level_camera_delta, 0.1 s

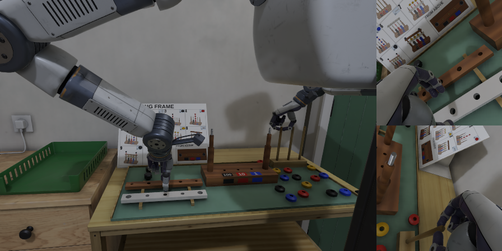R 407 238 853, 0 100 0, -92 0 39, 0, tips 18 34 106, 19 56 107, 6 44 72, -10 40 64, -21 39 58. L -65 334 578, 0 100 0, 12 0 -99, 46, tips 15 -16 124, 24 -77 125, 7 -77 125, -10 -40 66, -22 -39 60. Base. Camera 411, 0 25 97, 100 -2 0

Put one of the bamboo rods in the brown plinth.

R500487500500500500499t501504498i501497498m500500497r500500497l501500498 L500500500500500500501t500500500i500499500m500500500r500500500l500500500 B500500500
